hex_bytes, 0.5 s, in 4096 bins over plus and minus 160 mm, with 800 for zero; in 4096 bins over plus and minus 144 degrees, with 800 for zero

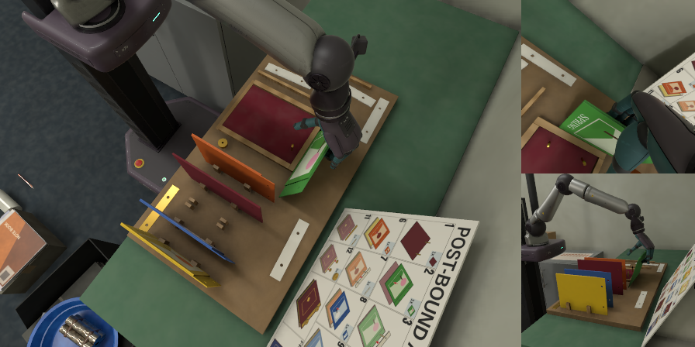R 120 580 287, -28 94 20, 78 35 -52, 66, tips -4 -21 116, 21 59 126, 4 60 125, -12 60 121, -28 89 109. Base. Camera 702, -4 94 34, 100 4 0

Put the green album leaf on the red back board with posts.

7F67FF8247F77927FA77D8F58DF86A7F78227F88008127FE80182480180872780F800800800
